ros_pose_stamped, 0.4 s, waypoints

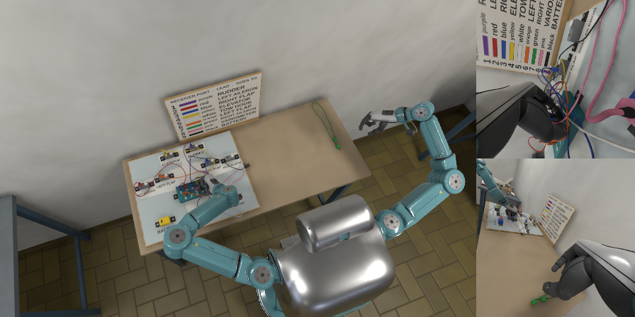R 474 -389 242, -4 31 -95, 75 64 18, 15, tips 15 26 124, 15 68 126, 7 44 74. L 527 345 53, 11 56 -82, -99 0 -14, 16, tips 16 -24 124, 15 -67 125, 6 -43 74. Base. Camera 23 322 1356, 41 -12 -90, -33 -95 -2
right_pose: {position: {x: 0.4742, y: -0.3890, z: 0.2423}, orientation: {x: -0.403, y: -0.901, z: -0.135, w: 0.081}}
right_gripper: {position: 0.0146}
right_thumb: {thumb_x: 0.0153, thumb_y: 0.0262, thumb_z: 0.1242}
right_index: {index_x: 0.0155, index_y: 0.0678, index_z: 0.1256}
right_middle: {middle_x: 0.0065, middle_y: 0.0439, middle_z: 0.0742}
left_pose: {position: {x: 0.5272, y: 0.3449, z: 0.0532}, orientation: {x: -0.688, y: 0.661, z: 0.159, w: 0.252}}
left_gripper: {position: 0.0162}
left_thumb: {thumb_x: 0.0156, thumb_y: -0.0239, thumb_z: 0.1244}
left_index: {index_x: 0.0153, index_y: -0.0670, index_z: 0.1251}
left_middle: {middle_x: 0.0062, middle_y: -0.0432, middle_z: 0.0740}
base: {forward: 0.0000, left: 0.0000, turn_left: 0.000}

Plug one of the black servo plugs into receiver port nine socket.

right_pose: {position: {x: 0.4746, y: -0.3888, z: 0.2418}, orientation: {x: -0.403, y: -0.901, z: -0.135, w: 0.081}}
right_gripper: {position: 0.0150}
right_thumb: {thumb_x: 0.0153, thumb_y: 0.0254, thumb_z: 0.1248}
right_index: {index_x: 0.0154, index_y: 0.0680, index_z: 0.1256}
right_middle: {middle_x: 0.0065, middle_y: 0.0438, middle_z: 0.0742}
left_pose: {position: {x: 0.5278, y: 0.3461, z: 0.0532}, orientation: {x: -0.703, y: 0.683, z: 0.106, w: 0.167}}
left_gripper: {position: 0.0143}
left_thumb: {thumb_x: 0.0157, thumb_y: -0.0261, thumb_z: 0.1244}
left_index: {index_x: 0.0150, index_y: -0.0670, index_z: 0.1250}
left_middle: {middle_x: 0.0058, middle_y: -0.0438, middle_z: 0.0734}
base: {forward: -0.0003, left: -0.0003, turn_left: 0.000}
